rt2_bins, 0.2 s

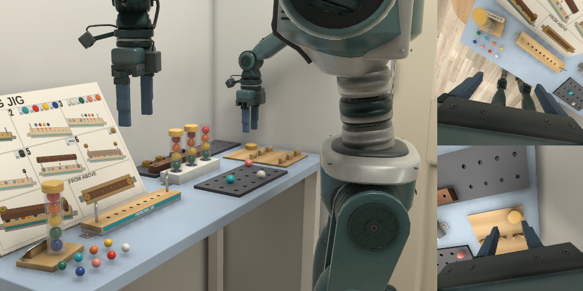R 299 -644 79, 0 0 -100, -31 -95 0, 48. L 399 122 250, 0 0 -100, 0 -100 0, 110. Base. Camera 48 1101 431, 19 -95 -23, -98 -20 0

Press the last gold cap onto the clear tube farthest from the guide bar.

0 125 121 116 128 128 123 144 128 128 128 128 128 128 0 128 128 128
